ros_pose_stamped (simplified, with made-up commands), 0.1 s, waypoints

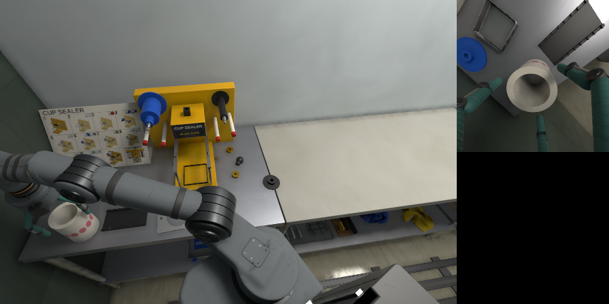R 560 460 127, 8 3 -100, -38 -92 -6, 126. Base. Head -31 48. Camera 8 129 805, 57 -34 -75, -51 -86 0
pose: {position: {x: 0.5602, y: 0.4601, z: 0.1269}, orientation: {x: -0.980, y: 0.196, z: -0.036, w: 0.023}}
gripper: {position: 0.1264}
base: {forward: 0.0000, left: 0.0000, turn_left: 0.000}
head: {pan: -0.536, tilt: 0.846}

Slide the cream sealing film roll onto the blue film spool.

pose: {position: {x: 0.5629, y: 0.4608, z: 0.0889}, orientation: {x: -0.981, y: 0.191, z: -0.037, w: 0.026}}
base: {forward: 0.0002, left: 0.0006, turn_left: 0.000}
